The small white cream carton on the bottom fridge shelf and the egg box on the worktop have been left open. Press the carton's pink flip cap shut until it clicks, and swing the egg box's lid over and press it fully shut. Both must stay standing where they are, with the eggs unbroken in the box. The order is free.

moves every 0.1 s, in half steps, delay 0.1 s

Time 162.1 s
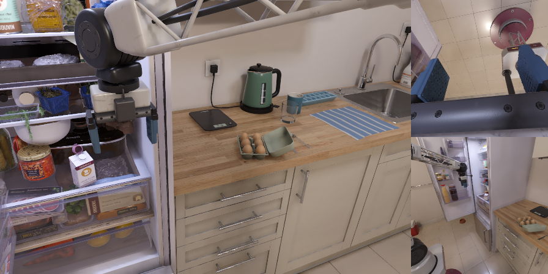C527 R463574384500600500592500540094e584489291

hold
R491506512501504502500
R476518528501512504500
R458534549501522508500
R444544564503532514500
R436552573503540516500
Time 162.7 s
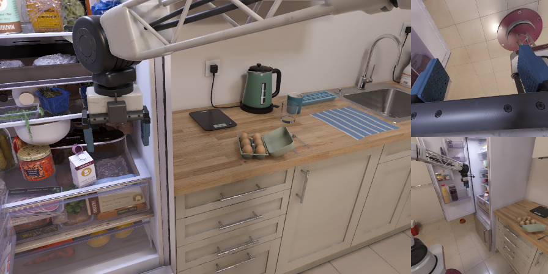C527 R457578391496600501596504529094e579490295

R434552578502546518500
R434552578503550520500
R434550578505550521500
R434552578505552521500
R434552578506552523500
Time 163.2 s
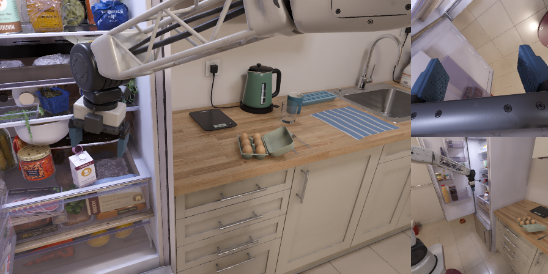C527 R440592411481598509597520487094e564494309

R434552578505552521500
R435550580505550521500
R437550579505546520500
R438548577504540518500
R446542565503532514500
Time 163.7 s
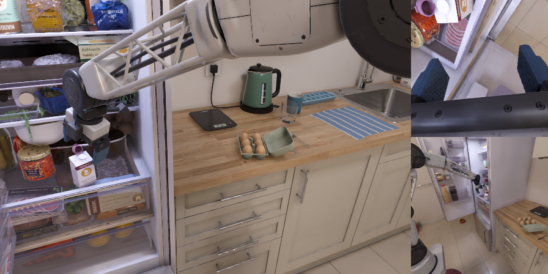C527 R423605432471593523578537449094e549501323

R460532550501522510500
R474518530502512506500
R489508512
hold
R500500500
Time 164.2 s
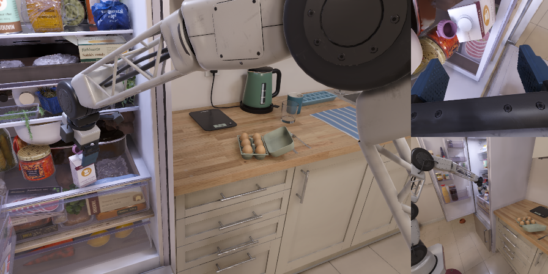C527 R415611441469591528567542439094e539506331

hold
R499502503
R495508517
R491518529
R490528537
R489530542
R487534543
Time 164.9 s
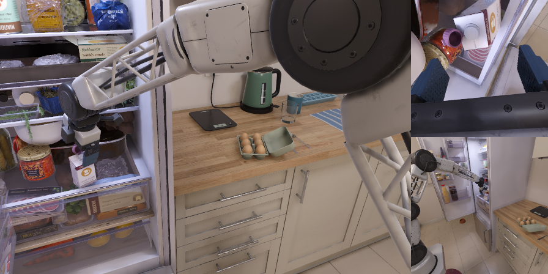C527 R414614445469591528567542439094e536509335

R489538536
R488544527
R489548517
R496536506
R503520497
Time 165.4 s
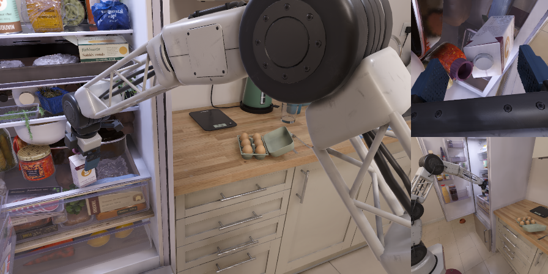C527 R411625454469591528567542439094e530515343

R509496490
R514484487
R518478485
R517482483
R517486483
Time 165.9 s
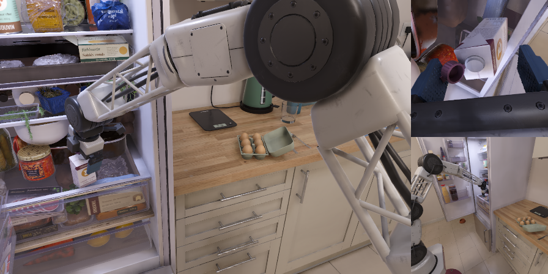C527 R413625452469591528567542439094e532513341

R517492483
R519498483
R519502483
R517512483
R514518487
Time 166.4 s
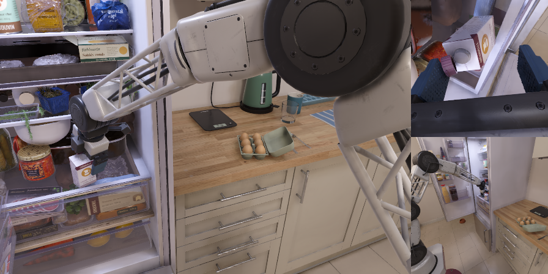C527 R418623448469591528567542439094e537510337

R511520490
R506520494
R503522497
R502528499
R501532497
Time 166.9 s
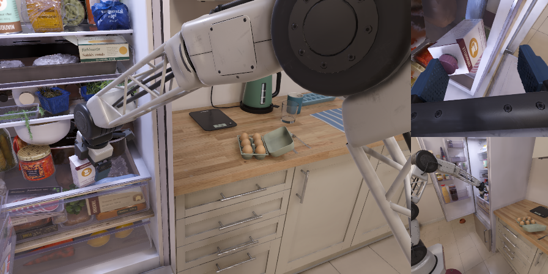C527 R421626446468590529567543439094e538509336

R501534497
R501534497
hold
hold
R503508497493500492500
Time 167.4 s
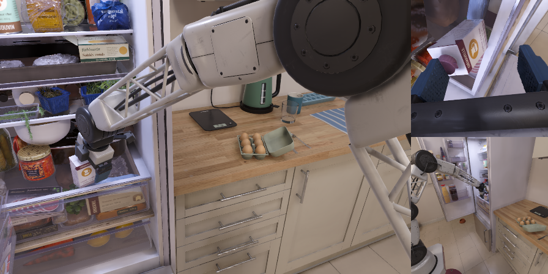C527 R420627446466589531565546440094e538509335

R505486496
R516456486
R534430471
R559430463
R580446463
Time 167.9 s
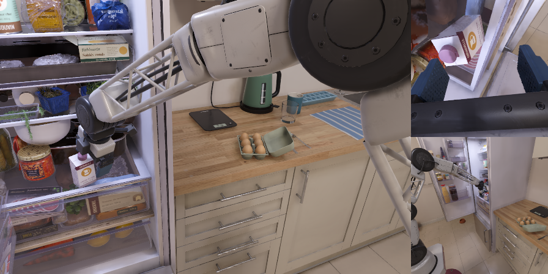C527 R424619442468590529567543439094e543506331

R595464469
R605478472500500500460
R608490477501498497460
R608496481501496497460
R608504488503492497500
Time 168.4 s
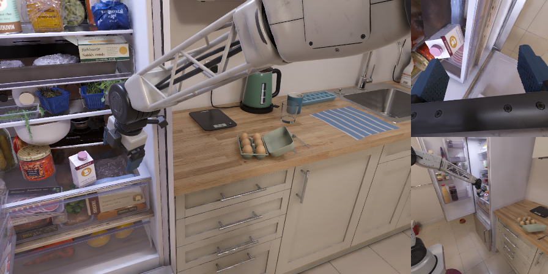C527 R446610435468590529567543439094e562498317

R609506490503492497460
R610508493505490496460
R610510500505490496460
R610514506504490494460
R610514511504488494460
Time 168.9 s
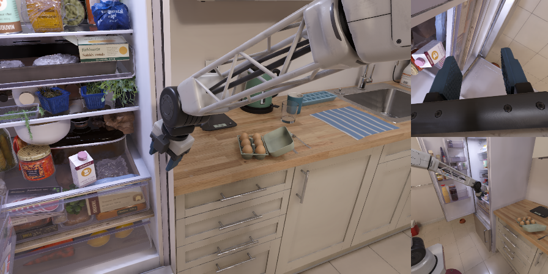C527 R478612432468590530573543447053e577494306

R607512516505488496462
R607512520507488495500
R605514527506488494500
R604516531506488494500
R604514538506486494500
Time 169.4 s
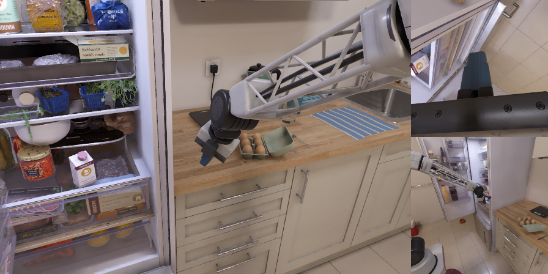C527 R506615437469590531580543458000e585493300

R601512541506486494500
R599514546507486495500
R596516551507488495500
R595516554506488494500e504500535
R594514556506486494500
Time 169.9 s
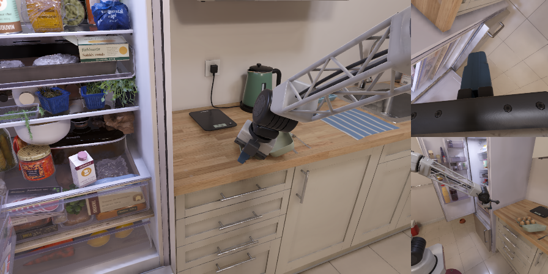C527 R533619448468589532586541471000e587495303

R591514561507486495500
R590516564507488495500
R588516565506488494500
R586516565506488494500
R585514568507490495500
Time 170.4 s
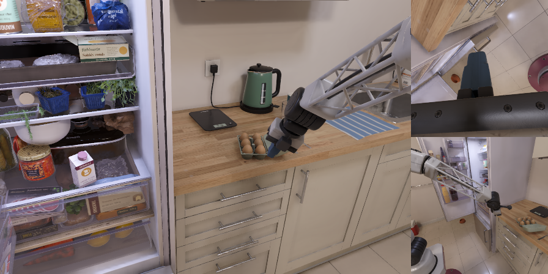C527 R557623464468589533591538484000e589496315

R584514570505490496500
R584514570505490496500
R583514573505490496500
R581514574505492496500
R581516574505492496500
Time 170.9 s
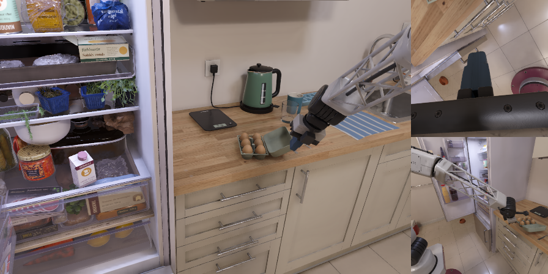C527 R579626482468588534593536495000e594501332

R577514570
R572512566502498499500
R556510552
R540508537
R519502519
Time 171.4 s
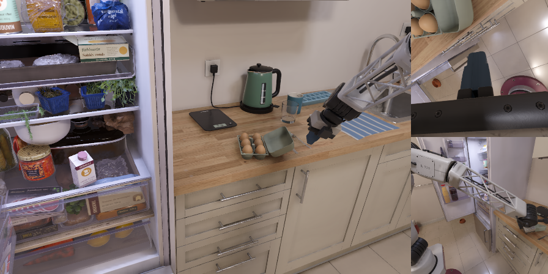C527 R598630500468588534594535500000e600507348

R506502506
hold
R500500500
hold
R501506508
R502516523499498504500
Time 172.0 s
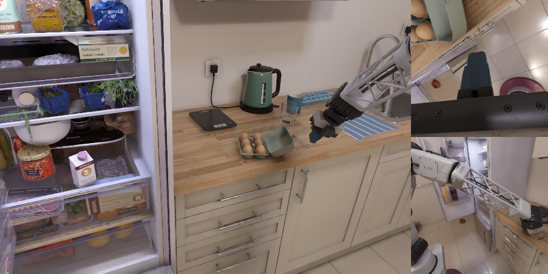C527 R601630502468588535594534500000e601508350

R503528539497498510500
R503538550494498513500
R497544558493496517500
R491546558494496519500
R484546558494496519500
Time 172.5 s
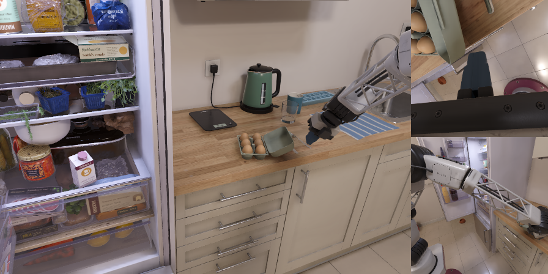C527 R601637511461587532591541500000e604515364

R479544556494498519500
R475544551495498517500
R473538545496498512500
R472528535497498510500
R473516524
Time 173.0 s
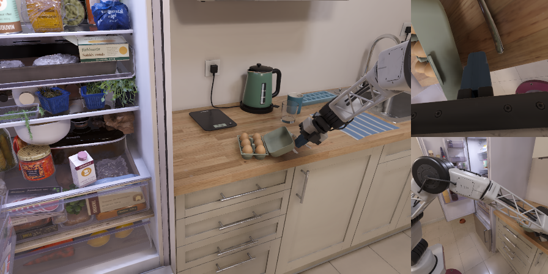C527 R596649527446580525583556500000e606528382

R479500514
R487480505
R490466501
R487460500
R478456499501500496500
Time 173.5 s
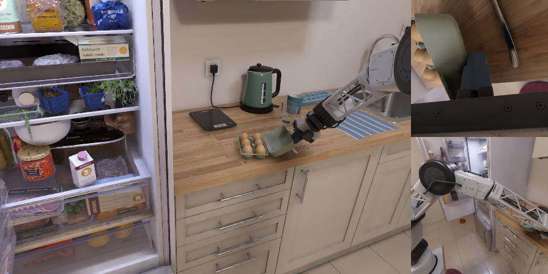C527 R591648530444579524582558500000e604529384

R470450500503502490500
R462448501505502483500
R458450500505502477500
R447454499505504473500
R432460500506504468500
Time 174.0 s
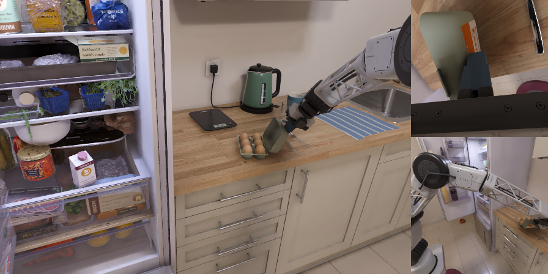C527 R583635530454584527588548500000e598522377

R423470499508504468500
R419484499510502467500
R419500499510502467500
R420514500508502470500
R428526500509502471500
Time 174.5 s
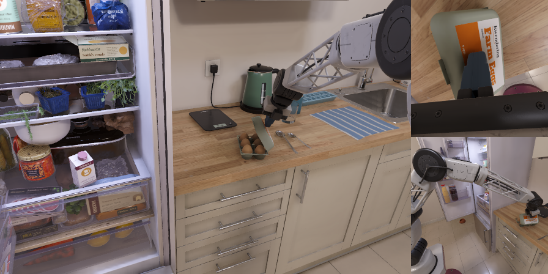C527 R563629530481592535598521500000e585517371

R436538499510502473500
R449540499508500480500
R462538501504500488500
R477534502
R491532499
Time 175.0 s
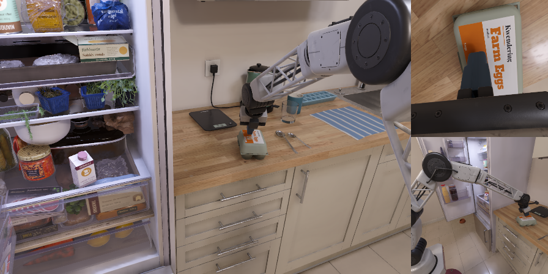C527 R548638530499591541600501500000e575520373

R499522498
R500520500
hold
hold
R500502500
R501480497498500501540
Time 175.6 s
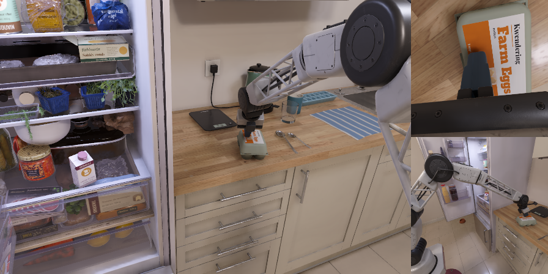C527 R546640530500591541600500500000e574521374

R501456485500500500540
R500438468500500500540
R499438449500500500540
R500444434500500500540
R500452428500500500540
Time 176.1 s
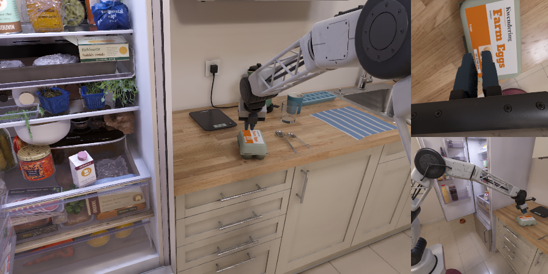C527 R546628522500591541600500500017e576515366

R499466430500500500540
R499478443500500500540
R500484458498500501540
R501492478
R500496494
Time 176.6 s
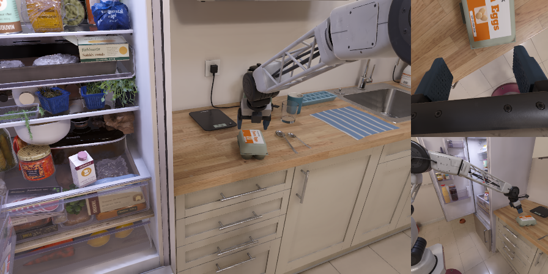C527 R546621508500591541600500500082e578507350

R500500500
hold
hold
hold
hold
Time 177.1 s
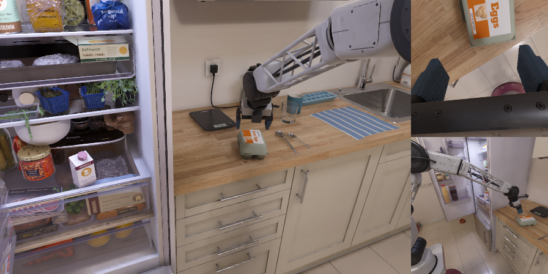C527 R546620507500591541600500500093e578507349

hold
hold
hold
hold
hold
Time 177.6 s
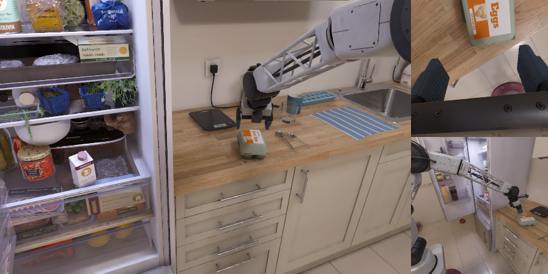C527 R546620507500591541600500500093e578507349

done
